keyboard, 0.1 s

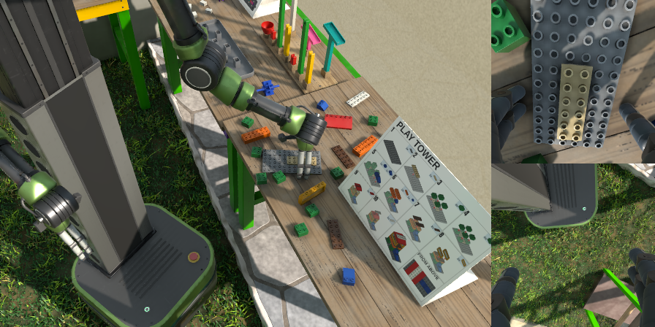R -486 1096 606, 0 100 0, 80 0 -60, 126, tips 0 -75 146, 12 74 147, -12 74 147. L 185 1168 935, 0 100 -1, 4 1 100, 112, tips 0 65 146, 12 -64 147, -12 -64 147. Base. Camera 1942, 0 79 62, 100 0 0

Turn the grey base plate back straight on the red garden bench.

L> x11 thumb 0 -6 0 index 0 6 0 middle 0 6 0
